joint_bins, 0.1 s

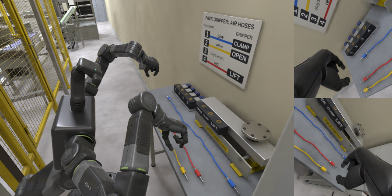R joints 134 64 -77 122 -98 106 -134, 453 -307 999, 1 -27 -96, 100 1 0, 13, tips 15 27 124, 15 66 125, 6 44 75, -10 40 66, -22 39 59. L joints 153 37 -98 102 87 -102 49, 512 203 1066, 0 40 -92, -100 0 0, 13, tips 15 -27 124, 16 -66 126, 6 -43 75, -10 -40 67, -21 -39 60. Torso joints 116. Base. Camera 265 -716 1498, 19 83 -53, 96 -26 -7

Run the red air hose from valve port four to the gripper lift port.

123 125 121 128 113 128 124 36 128 128 128 128 128 128 128 128 128 128 128 128 128 128 128 122 133 122 139 117 128 131 35 128 128 128 128 128 128 128 128 128 128 128 128 128 128 128 128 128 128 128
